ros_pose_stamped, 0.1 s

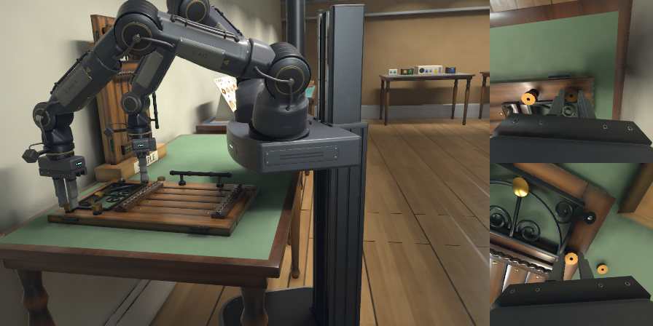R 439 -54 47, 0 0 -100, 10 -99 0, 24. L 611 138 47, 0 0 -100, 85 -53 0, 26. Base. Camera 300 1126 385, -14 -95 -26, -99 16 -4
right_pose: {position: {x: 0.4394, y: -0.0540, z: 0.0474}, orientation: {x: -0.999, y: -0.051, z: 0.002, w: 0.000}}
right_gripper: {position: 0.0237}
left_pose: {position: {x: 0.6106, y: 0.1381, z: 0.0471}, orientation: {x: -0.874, y: -0.487, z: 0.000, w: 0.001}}
left_gripper: {position: 0.0256}
base: {forward: 0.0000, left: 0.0000, turn_left: 0.000}

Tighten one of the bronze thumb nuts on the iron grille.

right_pose: {position: {x: 0.4394, y: -0.0537, z: 0.0474}, orientation: {x: -0.999, y: -0.053, z: 0.003, w: 0.001}}
right_gripper: {position: 0.0183}
left_pose: {position: {x: 0.6107, y: 0.1374, z: 0.0472}, orientation: {x: -0.965, y: -0.261, z: 0.002, w: -0.003}}
left_gripper: {position: 0.0192}
